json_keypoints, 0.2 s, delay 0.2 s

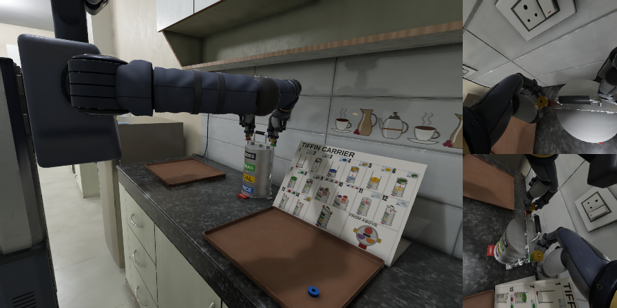R 703 -110 269, 0 0 -100, 53 85 0, 21, tips 14 29 124, 24 65 125, 6 64 125, -10 40 65, -21 39 58. L 705 47 269, 0 1 -100, -88 -47 0, 20, tips 16 -29 124, 24 -65 125, 6 -64 125, -10 -40 64, -21 -39 58. Base. Camera -26 -743 426, 61 76 -23, 78 -62 4
{"right": {"points": [703.7, -109.4, 389.2, 692.7, -126.9, 269.2, 714.3, -92.3, 269.1], "thumb": [14.4, 28.7, 124.0], "index": [23.6, 64.8, 124.8], "middle": [6.5, 64.3, 125.2], "ring": [-9.7, 39.8, 64.9], "little": [-21.3, 38.8, 58.4]}, "left": {"points": [704.9, 46.2, 389.4, 687.4, 37.6, 269.3, 722.8, 56.5, 269.5], "thumb": [15.7, -29.5, 123.8], "index": [23.7, -65.1, 125.1], "middle": [6.4, -64.1, 124.5], "ring": [-9.6, -40.5, 63.8], "little": [-21.1, -39.1, 57.6]}, "base": [0.0, 0.0, 0.000]}

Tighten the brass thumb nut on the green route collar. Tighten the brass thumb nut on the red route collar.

{"right": {"points": [703.2, -108.7, 389.9, 694.2, -117.4, 269.9, 711.6, -100.6, 269.8], "thumb": [16.7, 48.5, 118.3], "index": [22.8, 55.8, 122.0], "middle": [6.0, 54.2, 121.1], "ring": [-9.7, 39.7, 60.7], "little": [-19.9, 38.8, 54.2]}, "left": {"points": [704.9, 48.8, 388.8, 693.9, 52.6, 268.7, 716.4, 45.4, 268.8], "thumb": [16.6, -47.4, 118.1], "index": [22.7, -55.1, 122.1], "middle": [5.4, -56.1, 121.5], "ring": [-9.6, -40.0, 59.3], "little": [-20.5, -39.1, 54.2]}}
